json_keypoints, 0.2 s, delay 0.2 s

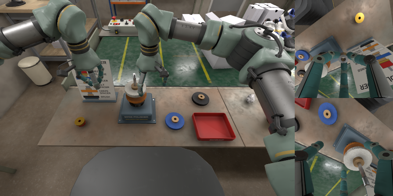R 502 -7 1002, 0 0 -100, -1 100 0, 114, tips 0 -65 147, 56 32 147, -56 32 147. L 482 212 1021, 0 -1 -100, 0 100 -1, 19, tips 0 17 146, 16 -9 146, -15 -8 145. Base. Head 0 50. Camera 103 2 1384, 64 0 -77, 0 -100 0
{"right": {"points": [502.1, -6.1, 1121.6, 502.1, -73.5, 1001.8, 501.1, 60.3, 1001.3], "thumb": [0.0, -65.1, 146.7], "index": [56.1, 32.4, 146.7], "middle": [-56.0, 32.4, 146.8]}, "left": {"points": [482.2, 212.9, 1141.2, 482.4, 231.7, 1021.1, 482.5, 192.6, 1021.4], "thumb": [0.0, 17.2, 145.9], "index": [16.3, -9.4, 146.5], "middle": [-14.8, -7.9, 145.1]}, "base": [0.0, 0.0, 0.000], "head": [0.000, 0.873]}

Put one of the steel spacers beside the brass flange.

{"right": {"points": [509.9, 54.0, 1106.3, 510.7, -13.3, 986.3, 509.6, 121.3, 986.3], "thumb": [0.0, -65.3, 146.7], "index": [56.1, 32.1, 146.7], "middle": [-55.9, 32.1, 146.8]}, "left": {"points": [484.3, 277.4, 1033.7, 484.5, 288.8, 913.6, 484.5, 264.9, 913.7], "thumb": [0.0, 7.8, 141.6], "index": [2.1, 1.6, 138.3], "middle": [-5.5, -4.7, 140.8]}, "head": [0.000, 0.871]}
